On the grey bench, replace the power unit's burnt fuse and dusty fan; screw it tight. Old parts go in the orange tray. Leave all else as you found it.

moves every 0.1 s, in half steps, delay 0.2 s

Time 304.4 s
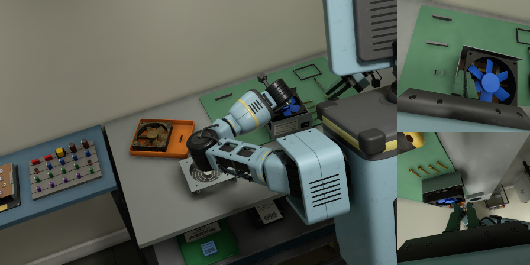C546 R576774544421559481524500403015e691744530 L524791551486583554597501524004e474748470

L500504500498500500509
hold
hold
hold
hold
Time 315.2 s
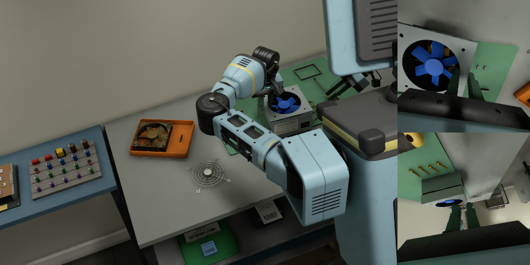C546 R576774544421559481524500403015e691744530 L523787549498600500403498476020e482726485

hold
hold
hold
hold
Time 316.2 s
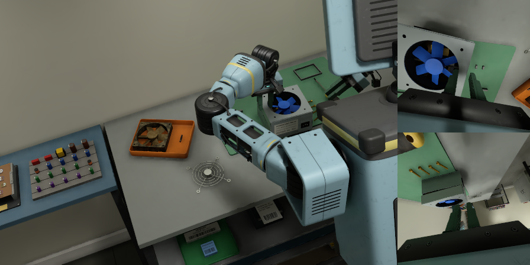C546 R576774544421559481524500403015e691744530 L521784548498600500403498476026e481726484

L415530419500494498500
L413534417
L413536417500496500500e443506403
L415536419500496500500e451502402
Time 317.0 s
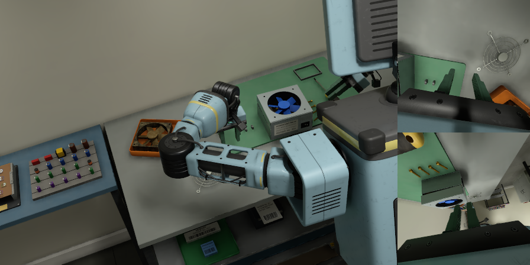C546 R576774544421559481524500403015e691744530 L485795513500600500405500470042e456727443

L429528433
L447520450500498500500
L471512474
hold
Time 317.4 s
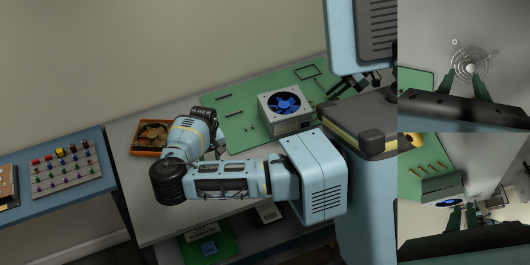C546 R576774544421559481524500403015e691744530 L469801498500600501406500467042e453727425

hold
hold
hold
hold
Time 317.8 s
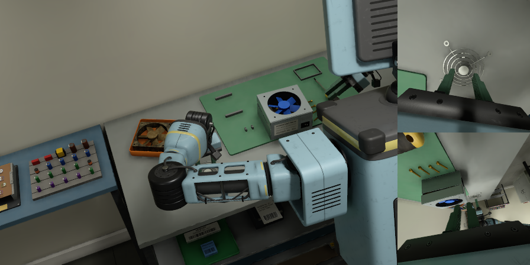C546 R576774544421559481524500403015e691744530 L468802497500600500406500467042e453727424

hold
L500514500498500500500
L500530502
L500534502
L500528500
L500516500
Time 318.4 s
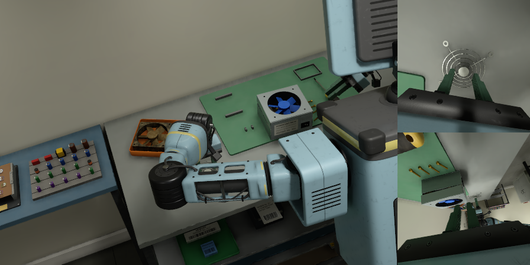C546 R576774544421559481524500403015e691744530 L468805497500600499406500467042e454728426

hold
hold
L500500498500500500479
hold
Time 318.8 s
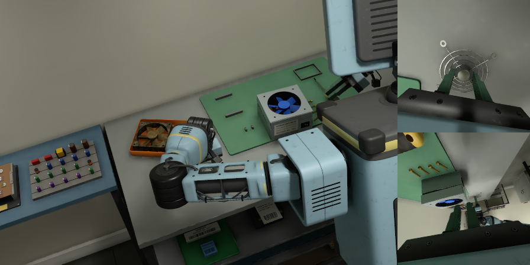C546 R576774544421559481524500403015e691744530 L468809498500600499406500467042e454729427

L500500500
hold
hold
L500500500500500500492
hold
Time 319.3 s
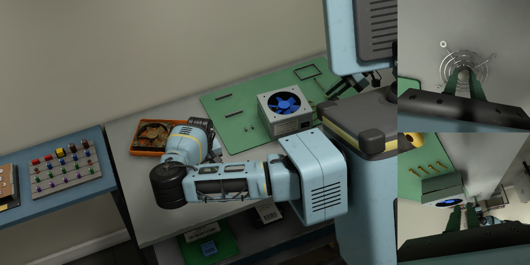C546 R576774544421559481524500403015e691744530 L468809497500600499406500467026e454729426

hold
L505476505
L514452512
L540444530500502500500
L564446549e504488555
L578448562500502500500
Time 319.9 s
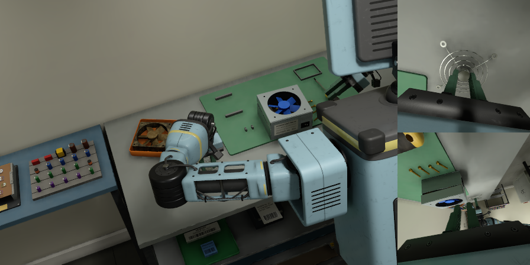C546 R575774544421559481524500403015e691744530 L470803499500600500406500466026e454728427

L582450564500504500500
L584452564
L584454564500504500500
L583460566
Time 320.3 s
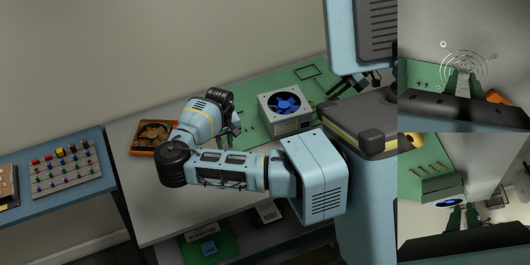C546 R576774544422559481524500403015e691744530 L487792513500600500405500469026e456726441

L587464569500504500500e541486593
L589472569500504500500e550484592
L589480569500504500500
L589490569500504498500
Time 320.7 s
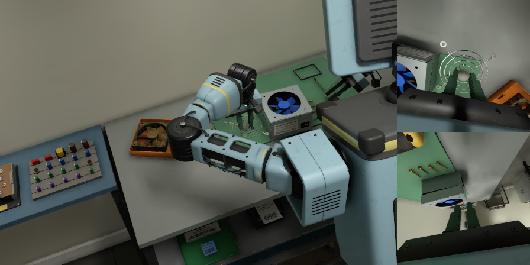C546 R575774544422559481524500403015e691744530 L506783527499600499404499472026e463724461

L591496571
L591498571502504500500
L587500569
L569508552502502500500
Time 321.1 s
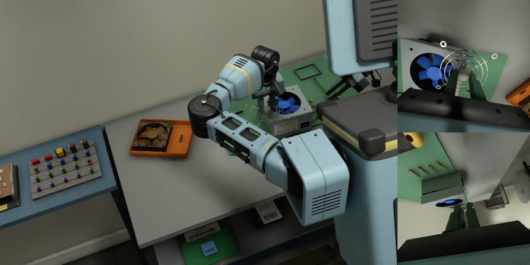C546 R575774544422559481524500403015e691744530 L526781543500600499403500474026e477724480

L547512537
L522510517500502500500
hold
L498500500
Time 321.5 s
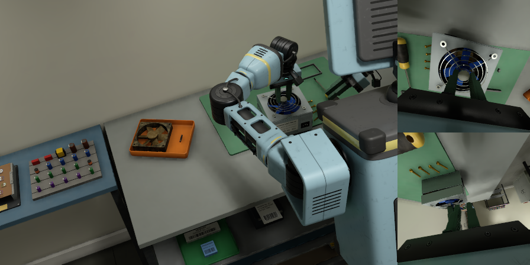C546 R576774544422559481524500403015e691744530 L539783553499600499403499476026e493725493

hold
hold
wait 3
R493502505490510486516 L486478496
R484506512478522473500 L469458492
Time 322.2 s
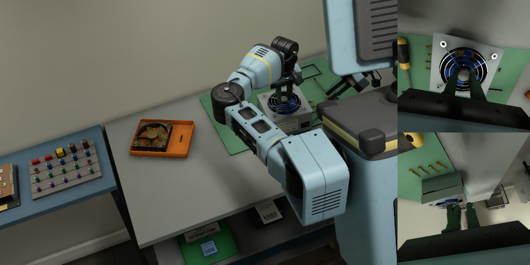C546 R576774544421559481524500403015e691744530 L539783553499600499403499476026e493725493

R476506515471536462500 L439462485
R473510518468546453500 L412482479
R473508522469552449500 L400490478e439490449
R471508522471556449500 L400490476e443490447
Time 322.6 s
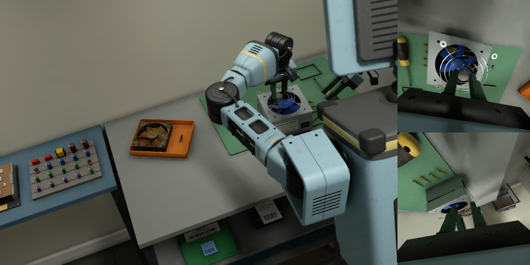C546 R572775547432572484502480402031e681736535 L530777551499600499403499476026e484722487

R473508520475558452500 L400490476e449494448
R473506520480560453500 L404492476e455496449
R473508520484564453500 L418494480
R471506520490566454500 L437494485
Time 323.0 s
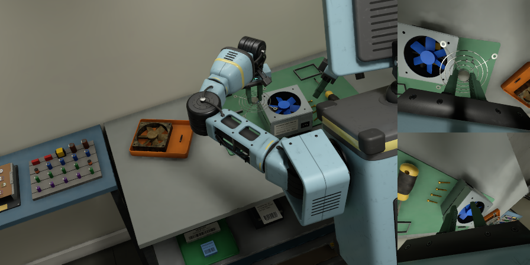C546 R566777551454588489460468414031e666728539 L510775546500600499403499476026e475720478

R473508520496566457500e394462489 L465496491
R473506520500564460500e398468479
R480504515503554468500e410482479
R484502510503540478500e436492481
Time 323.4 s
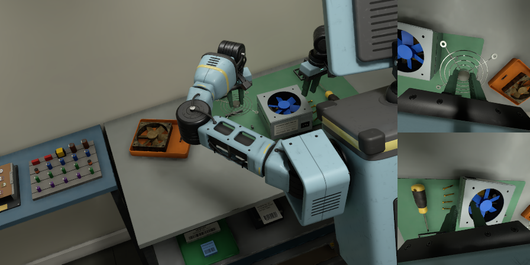C546 R560779555482598496416483448031e644720539 L497774543500600499403499476026e470720471

R493502507504522488500
hold
hold
hold
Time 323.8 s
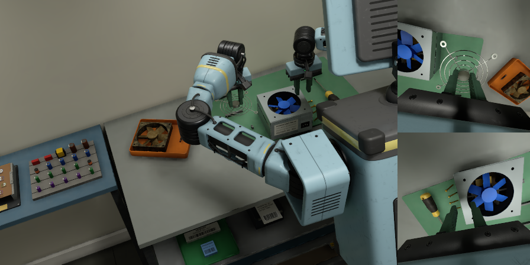C546 R557780558500600500403500476031e630717535 L496774543499600499403499476026e470720472

hold
hold
hold
R498518498504500503500
R498536498505500505500
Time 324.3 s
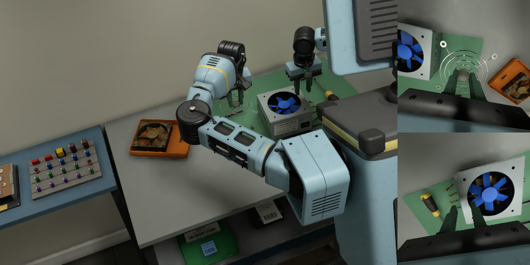C546 R557780558500600500403500476031e630717535 L497774543499600499403499476026e470720472

R500538500506498503500
R500530502
R500518500
hold
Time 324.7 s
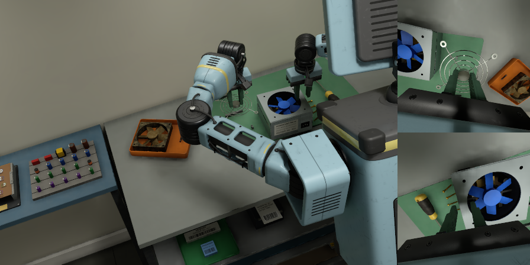C546 R556787558498600504403499475031e631721535 L497774543499600499403499476026e470720472

hold
R500498500500500500469
hold
hold
hold
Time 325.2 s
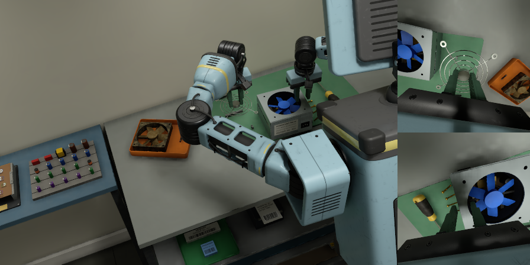C546 R556787558498600504403499475021e631721535 L497774543499600499403499476026e470720472

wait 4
R500498500498500500500
R498496500496500499500
R498492500494500497500
R498492500496498497500
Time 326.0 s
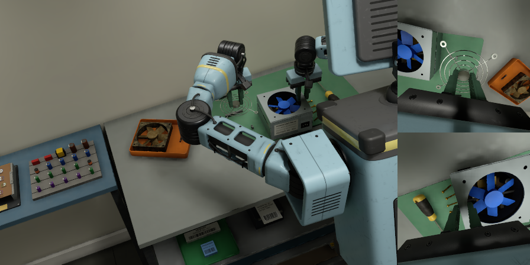C546 R556787558498600503403499475020e631721535 L497774543499600499403499476026e470720472

R500494498
R501498496
R500502498500500500500
R500506500
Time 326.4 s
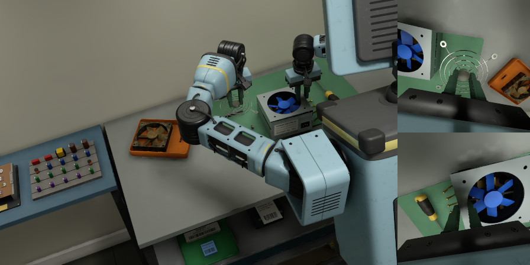C546 R556786558500600501403500475020e629721535 L497774543499600499403499476026e470720472

hold
hold
R500500500500500500500
hold
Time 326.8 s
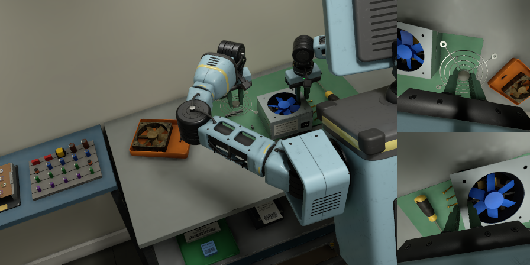C546 R556787558500600501403501475020e629722535 L497774543499600499403499476026e470720472

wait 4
R500500500500500500510
R500500500500500500506
hold
hold
hold
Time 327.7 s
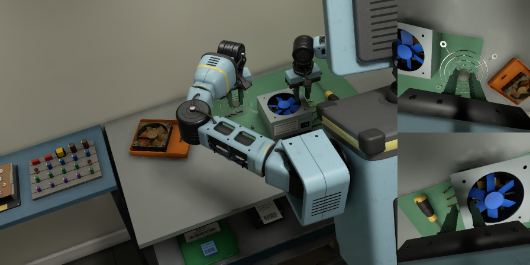C546 R556787558500600501403500475026e629722535 L497774543499600499403499476026e470720472

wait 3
R503472496499492504500
R507448495498480512500e535470511
R518454490497460524500e570480520
R525478481497440536500e598506524 L506500501
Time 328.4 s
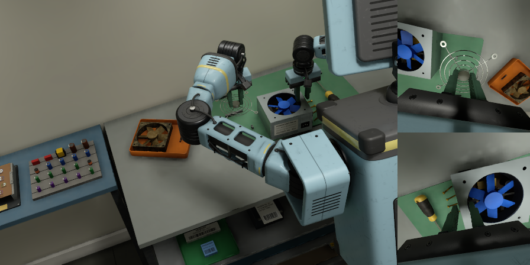C546 R557784557498600500404498471026e633719536 L496774543499600499403499476026e470720471

R529492478500432542500 L527504506
R529492480504432545489 L553504514502500500500
R529496480510432546500 L572508516
R527494480515434549500 L578508519
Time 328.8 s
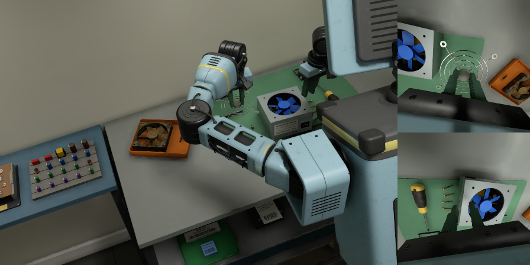C546 R562778553472596494430476433026e655723540 L500774544499600499403499476026e472721474

R529492478521438549500e597544487 L582508520500498498500
R529492478525440550500e592546481 L582508518
R529490478529444553500e585552474 L582508518
R529490480533448553500e577554467 L580508519
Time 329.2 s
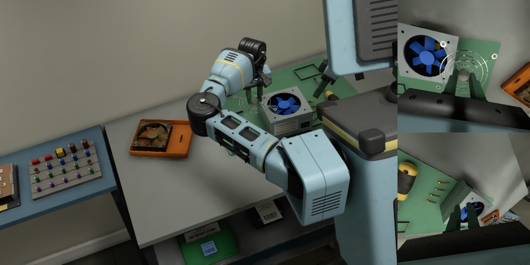C546 R567777550447584488473470408015e671731538 L515776547499600500403499475026e477722481

R527492484532458545500 L578510517
R520494489527470536500 L570514516
R509496493515484520500 L545526510
R502498498505494507500 L520530505
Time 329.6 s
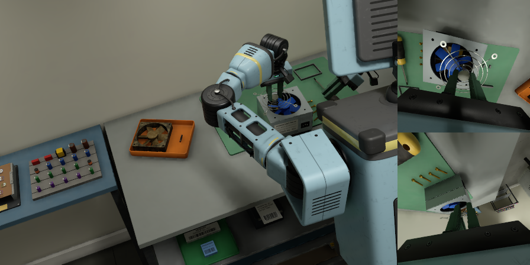C546 R574775545426564481517492402015e688741532 L533778551500600500403500475026e488722489

L506520501
hold
L500500500
hold
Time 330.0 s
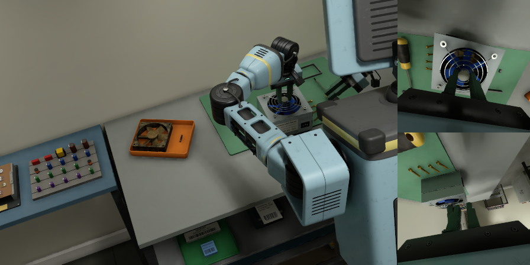C546 R575774545421559480525500403015e691745530 L539783553500600500403500475026e492725492

hold
hold
hold
hold
L498504500
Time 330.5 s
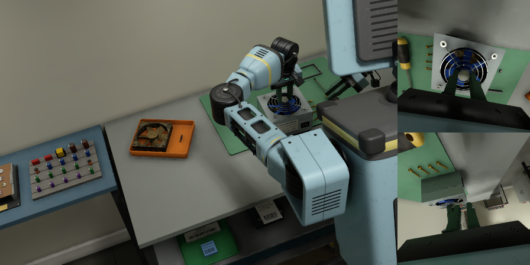C546 R575774545422559480525500403015e691744530 L539783553500600500403500475026e492725492

L498508500500498502500
L498508500
L500504500
L500502500
hold
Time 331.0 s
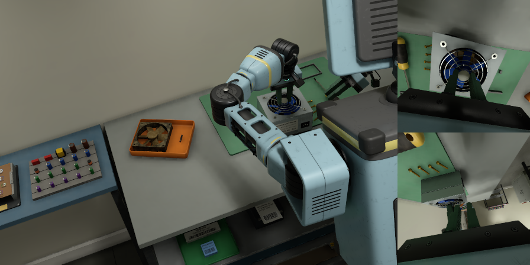C546 R575774545422559480525500403015e691744530 L539785553499600500403499474026e492726492

hold
hold
hold
L500500502
L500500502500502500500
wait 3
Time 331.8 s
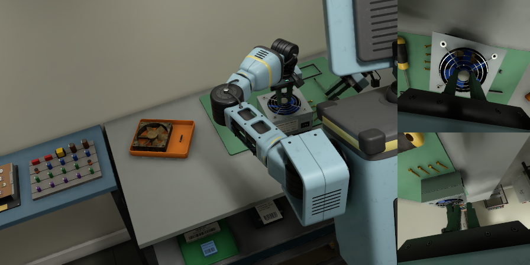C546 R575774545422559480525500403015e691744530 L539785553499600500403499475026e492726492

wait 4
L500502500500500500510
L500502500500500500508
hold
hold
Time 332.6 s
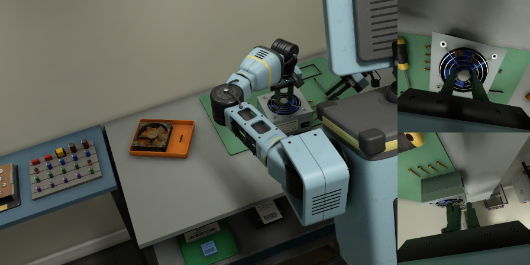C546 R575774545422559480525500403015e691744530 L539785553499600500403499475034e492726492

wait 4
R499508506481516493504 L495470493502498500500
R498518514458534484500 L484444484502494500500
R495526520441548477500 L463446460505484497500e447468462
R494530525431558474500 L444464438507476495518
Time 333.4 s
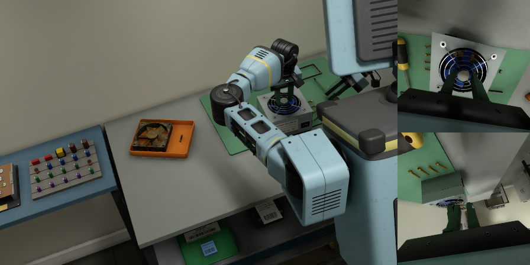C546 R575775545422559480520494402018e690744530 L539783553499600500403499475034e491725492

R492532529425566473500e480486511 L431474428507474493500
R490530527425568473500e478484513 L430478425507472493500
R492528529427568473500e476486513 L430482423507472493500
R492530531427570473500e474488512 L430482423505472493500
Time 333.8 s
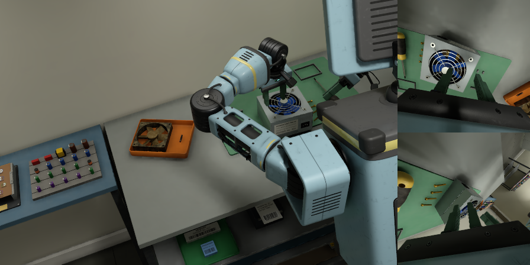C546 R574781550425563481476447418019e687743532 L528773541502600505408504460052e477720480

R489528533427572473500e470488512 L430480425505472493500
R487528535429572476500e468490512 L431482428505472493500
R489528537431572476500e466490511 L442486437503476492500
R489530537431574476500e464490511 L456490451503482494500
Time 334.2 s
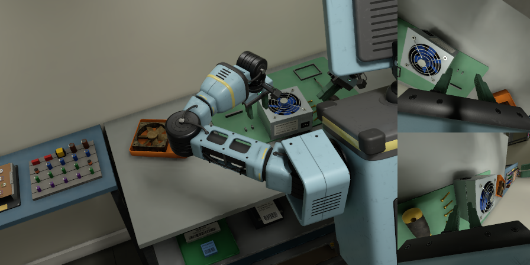C546 R572788557428567483436426480019e681740535 L513769524506599512419512442052e462720458

R488530541433576476500e460490510 L475492474
R488532543433576476500e456494508 L493498493500498498500
R490532543434576479500e454494508
R490530541438574481500
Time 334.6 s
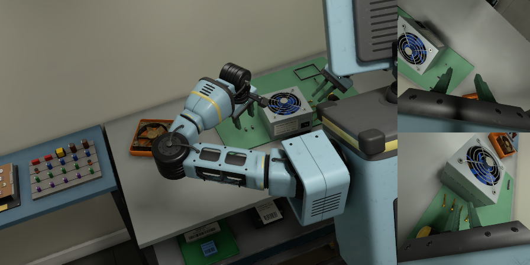C546 R569794565431571485434447553019e673738537 L503767514508598516429517432052e456720442

R491526535448564483500
R494520525462548486500
R498510514481526493500
hold
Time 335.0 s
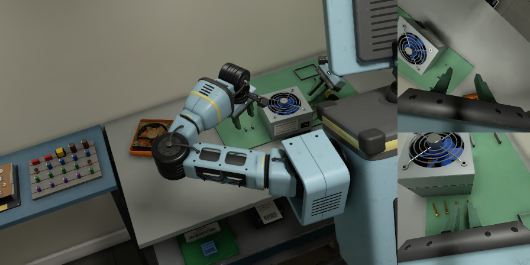C546 R567801574435575487470491595019e663738538 L503767514509598515429517432052e456720442

hold
hold
hold
hold
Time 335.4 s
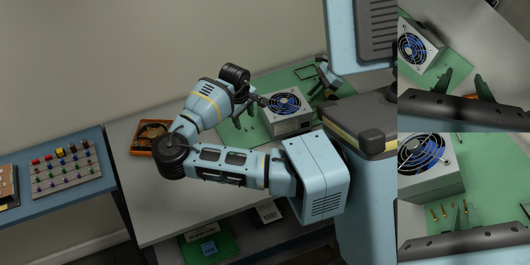C546 R567802575436575488481500598019e661738538 L503767514509598515429517432052e456720442

hold
R502514502
R502528502
R502530500 L500500500
R502520500500498500500
R500510502
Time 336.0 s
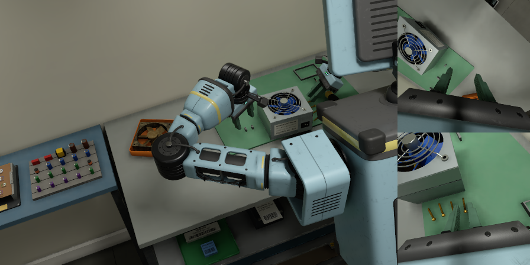C546 R567806576436575488481500598019e660741538 L503767514509598515429517432052e456720442

hold
hold
hold
hold
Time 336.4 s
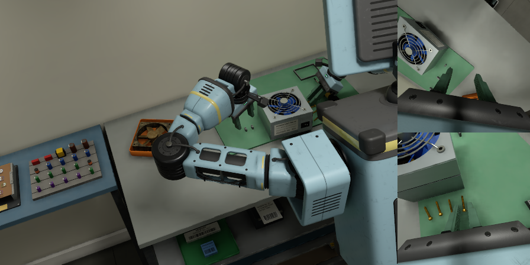C546 R567808576436575487480500598018e660742538 L503767514509598515429517432052e456720442

R500502500500500500490
hold
hold
R498502498500500500497
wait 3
